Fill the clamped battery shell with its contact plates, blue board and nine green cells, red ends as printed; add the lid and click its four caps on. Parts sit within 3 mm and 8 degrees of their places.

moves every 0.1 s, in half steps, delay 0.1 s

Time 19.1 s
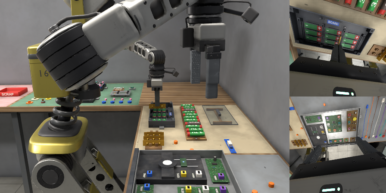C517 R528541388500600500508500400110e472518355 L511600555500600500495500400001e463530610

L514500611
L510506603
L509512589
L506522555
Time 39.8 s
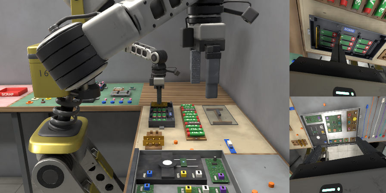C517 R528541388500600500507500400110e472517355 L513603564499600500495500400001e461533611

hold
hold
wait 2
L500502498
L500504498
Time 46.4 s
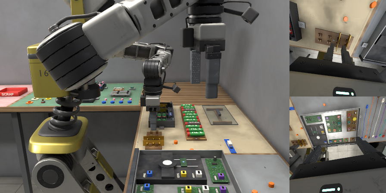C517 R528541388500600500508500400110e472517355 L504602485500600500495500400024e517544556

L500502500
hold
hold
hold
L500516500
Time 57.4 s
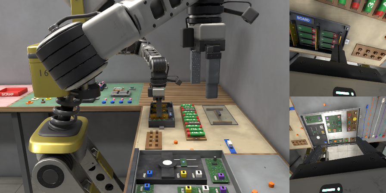C517 R528541388500600500508500400110e472517355 L511605527500600500495500400001e492538596

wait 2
L500502500
L500504498
L500508498
L500508500
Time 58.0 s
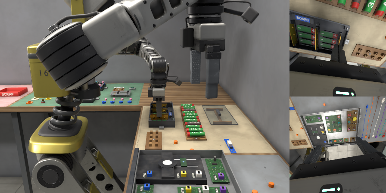C517 R528541388500600500508500400110e472517355 L511605527500600500495500400001e492539596

L500510500
L500510500
L500510500
L500510500
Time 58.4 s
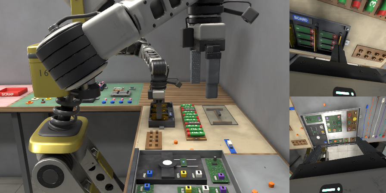C517 R528541388500600500508500400110e472517355 L511608527500600500495500400001e492540595

L500510500
L500510500
L500510500
L500508500
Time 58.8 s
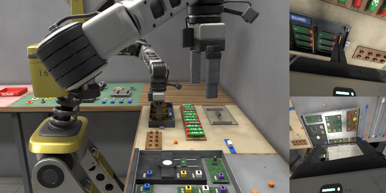C517 R528541388500600500508500400110e472517355 L511610527501600500495500400001e492541595

L500506500
hold
hold
L500502500500500500510
L500502500500500500509
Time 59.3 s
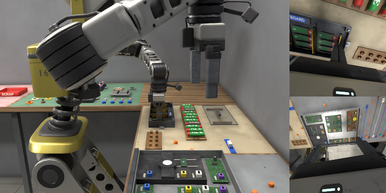C517 R528541388500600500508500400110e472517355 L511611527500600500495500400003e493541595

hold
hold
L500494500
L500482500
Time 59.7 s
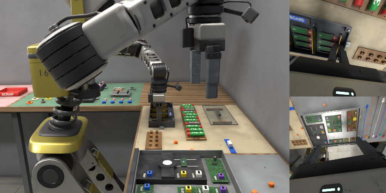C517 R528541388500600500508500400110e472517355 L511611527500600500495500400010e493541595

L504464496
L511442491
L532442472500502500534
L560468450
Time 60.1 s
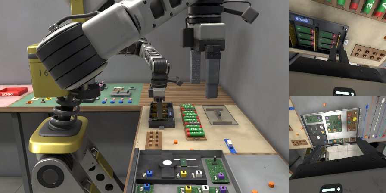C517 R528541388500600500508500400110e472517355 L512603526500600500495500400010e493538595

L579490434e567496433
L586498428e566496425
L586500428
L583500430
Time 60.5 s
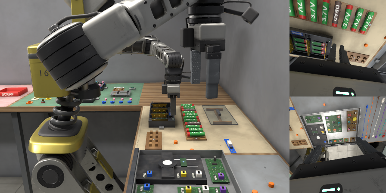C517 R528541388500600500507500400110e472518355 L529599511500600500494500400042e509537578

L583500430
L586500428
L586500428
L585500430
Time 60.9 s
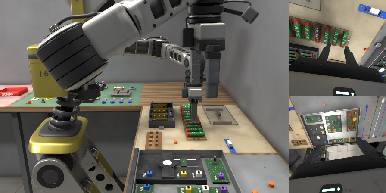C517 R528540388500600500508500400110e472517355 L547599496500600500494500400044e518538558

L583500432
L583500432
L577508438
L564524449
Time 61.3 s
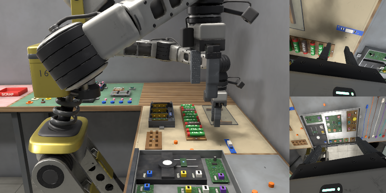C517 R528541388500600500508500400110e472517355 L563599483499600500494500400044e521538541

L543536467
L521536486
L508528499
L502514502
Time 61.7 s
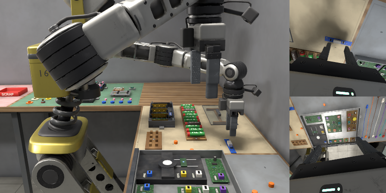C517 R528541388500600500508500400110e472517355 L572605475500600500494500400044e519542523

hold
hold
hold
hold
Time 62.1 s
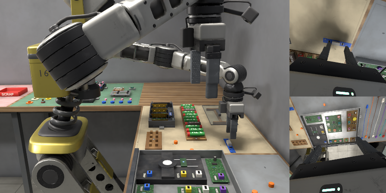C517 R528541388500600500508500400110e472517355 L572606475500600500494500400044e519542523

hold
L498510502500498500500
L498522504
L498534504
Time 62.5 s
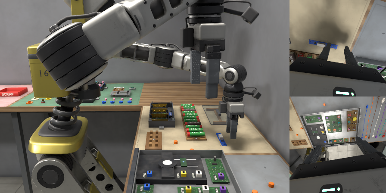C517 R528541388500600500508500400110e472517355 L572607476500600500495500400044e519542523

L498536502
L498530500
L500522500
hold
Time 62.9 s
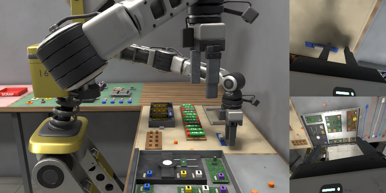C517 R528541388500600500508500400110e472518355 L572614476500600500495500400044e518546522

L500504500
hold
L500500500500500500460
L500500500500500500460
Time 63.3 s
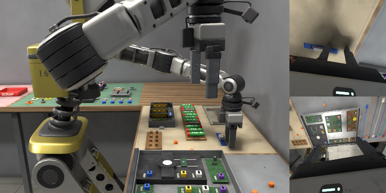C517 R528541388500600500508500400110e472518355 L572615476500600500495500400043e518547522

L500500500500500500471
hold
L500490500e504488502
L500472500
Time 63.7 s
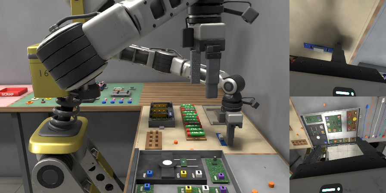C517 R528541388500600500508500400110e472518355 L572615476500600500495500400000e518547522

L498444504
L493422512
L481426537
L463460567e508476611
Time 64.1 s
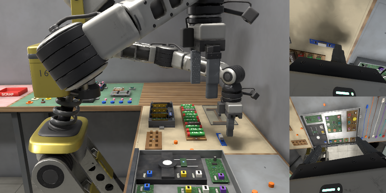C517 R528541388500600500508500400110e472517355 L571605477501600500495500400000e520541527

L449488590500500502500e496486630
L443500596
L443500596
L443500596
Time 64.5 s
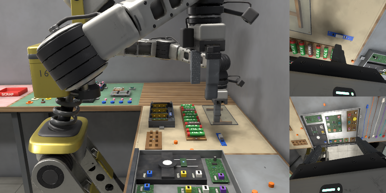C517 R528541388500600500508500400110e472518355 L562599494501600500495500400000e519537552

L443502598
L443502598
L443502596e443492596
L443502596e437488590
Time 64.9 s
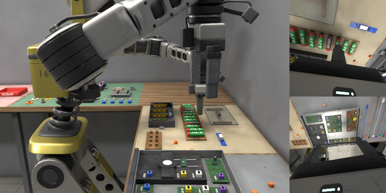C517 R528541388500600500508500400110e472517355 L548599517501600500495500400000e508536580

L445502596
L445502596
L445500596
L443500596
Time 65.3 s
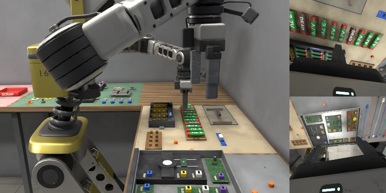C517 R528541388500600500508500400110e472517355 L536599537501600500495500400000e491535597

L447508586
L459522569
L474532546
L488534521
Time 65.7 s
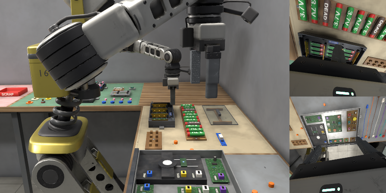C517 R528541388500600500508500400110e472517355 L526602554500600500495500400000e476535606

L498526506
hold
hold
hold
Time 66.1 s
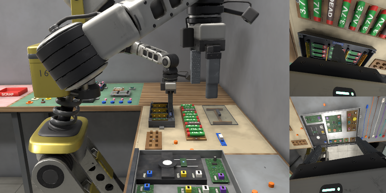C517 R528541388500600500507500400110e472517355 L526606555500600500495500400000e476536606

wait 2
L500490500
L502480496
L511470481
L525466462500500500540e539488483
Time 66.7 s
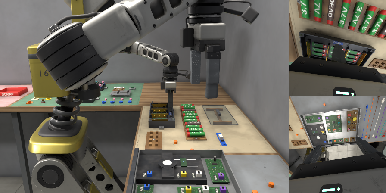C517 R528541388500600500508500400110e472517355 L526604555500600500495500400000e476536606

L541476439500500500540e565494467
L552490422500500500538e584500448
L557498412e587506438
L557500412e579506436
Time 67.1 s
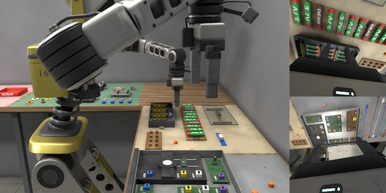C517 R528540388500600500508500400110e472517355 L534599543500600500495500400044e489535599

L557500414e573508429
L559498414e568502425
L557500412
L557500412
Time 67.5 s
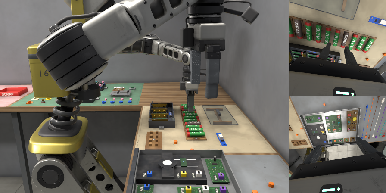C517 R528541388500600500508500400110e472517355 L546599525500600500495500400044e505536583

L557500412
L557500414
L557498414
L556502416
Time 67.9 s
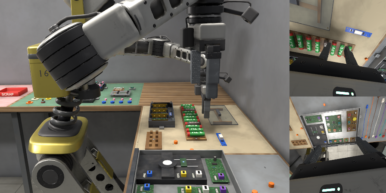C517 R528541388500600500508500400110e472518355 L558599506499600500495500400044e516537564

L545518431
L532534452
L518536477
L507528492e501510484
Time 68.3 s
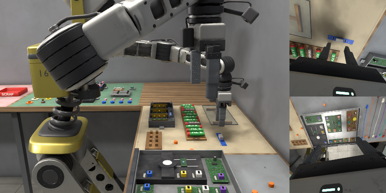C517 R528541388500600500508500400110e472518355 L568603490499600500495500400044e520541543

L502516502
L500506502
hold
hold
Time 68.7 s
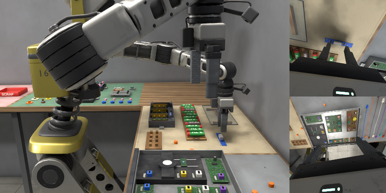C517 R528541388500600500508500400110e472517355 L568606490500600500495500400044e520541543

L500500500
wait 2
L498510500
L498522500
L498532502
L500536502
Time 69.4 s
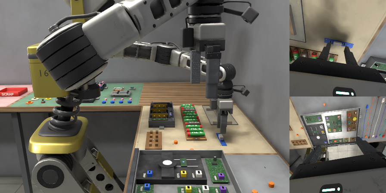C517 R528541388500600500508500400110e472517355 L568608490500600500495500400044e520542543

L500532500
L500520500
L500510500
hold
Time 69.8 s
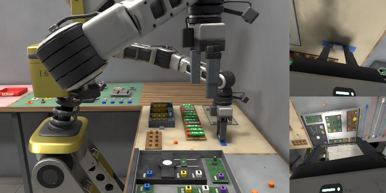C517 R528541388500600500508500400110e472517355 L568615490500600500495500400044e519546542

hold
L500500500500500500460
L500500500500500500460
L500500500500498500461
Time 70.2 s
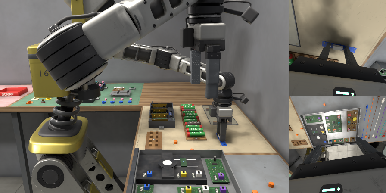C517 R528541388500600500508500400110e472517355 L568615490500600500495500400039e519546542

hold
L500496500500500500500
L500482500
L500460500
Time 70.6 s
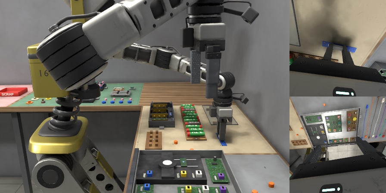C517 R528541388500600500508500400110e472517355 L568615490500600500496500400029e519546542

L496434506e507460519
L489418517
L470440548
L450474574
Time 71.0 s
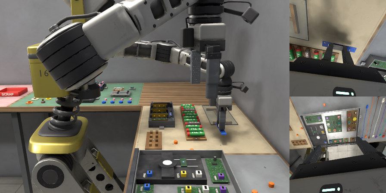C517 R528541388500600500508500400110e472517355 L567602492501600500496500400029e520539547

L441496590
L441500592e462490603
L441502592e455494597
L441500592e449494590
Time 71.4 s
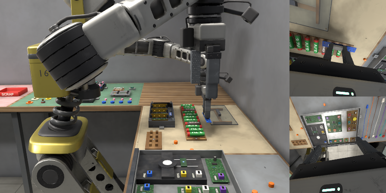C517 R528541388500600500508500400110e472518355 L556599509501600500496500400029e514537568

L439502592
L439500592
L441500590
L441500590
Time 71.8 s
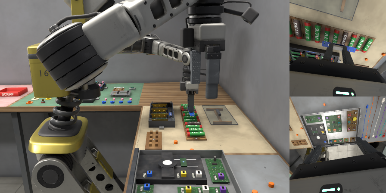C517 R528541388500600500508500400110e472517355 L541599531501600500496500400029e497535592

L441500590
L443502588500502502500
L452516575
L464530555
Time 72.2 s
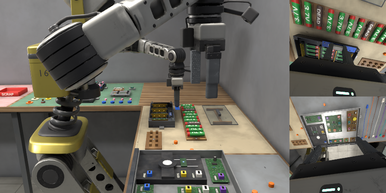C517 R528541388500600500508500400110e472517355 L529599550500600500495500400029e479535604

L480534529
L493530510
L500518502
hold
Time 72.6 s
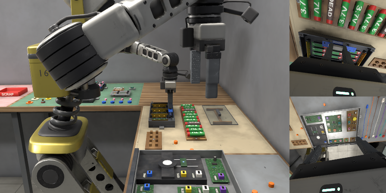C517 R528541388500600500507500400110e472517355 L525606555500600500495500400029e476536606

hold
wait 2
L502502498
L502504498
L500508500
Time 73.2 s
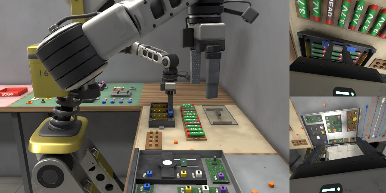C517 R528541388500600500508500400110e472517355 L526606555500600500495500400029e476537605

L498508502e500498500
L498510500e502494500
L500510500
L500510500
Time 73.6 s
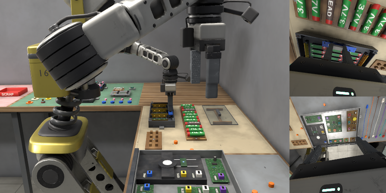C517 R528541388500600500508500400110e472517355 L525608555500600500495500400029e477536605

L500510500
L500510500
L500510500
L500510500
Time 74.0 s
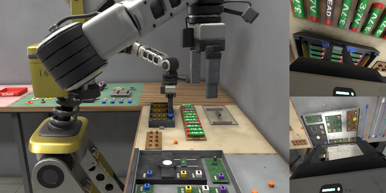C517 R528541388500600500508500400110e472517355 L526610555500600500495500400029e477537605

L500508500
L500506500
hold
hold
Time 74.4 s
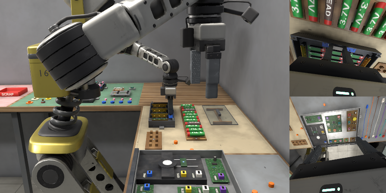C517 R528541388500600500508500400110e472517355 L526612555500600500495500400029e477537605

L500500500500500500510
L500500500500500500504
hold
hold
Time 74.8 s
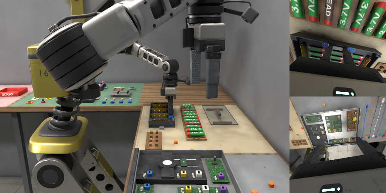C517 R528541388500600500508500400110e472517355 L526612555500600500495500400033e477537605

L500498500
L500490500
L502478502
L509458511
L520448522500500500492
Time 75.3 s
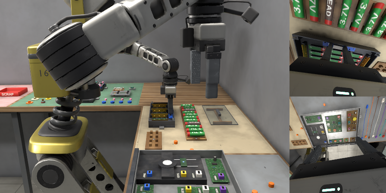C517 R528541388500600500508500400110e472517355 L526609556500600500495500400033e476536606

L545462545
L563484567
L572496578
L572500578
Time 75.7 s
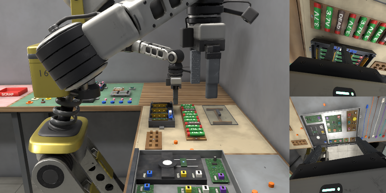C517 R528541388500600500508500400110e472517355 L536602566500600500495500400025e477534605

L565506569
L554512558
L533518537
L513522515
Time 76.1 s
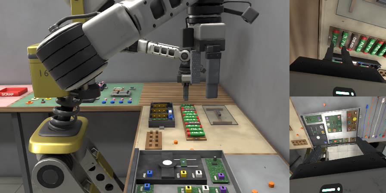C517 R528541388500600500508500400110e472517355 L548603579500600500495500400025e481535603

L502518502
hold
hold
hold
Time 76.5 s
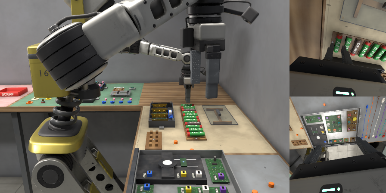C517 R528541388500600500508500400110e472517355 L550606581500600500495500400025e482536602

hold
L500514500
L500528500e506502496
L498534500
L500528500
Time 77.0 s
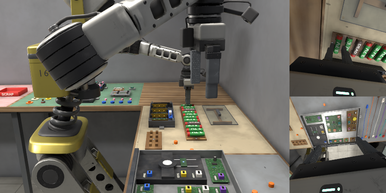C517 R528541388500600500508500400110e472517355 L550609581500600500495500400025e483537602

L500518498
L500506500500500500475
hold
hold
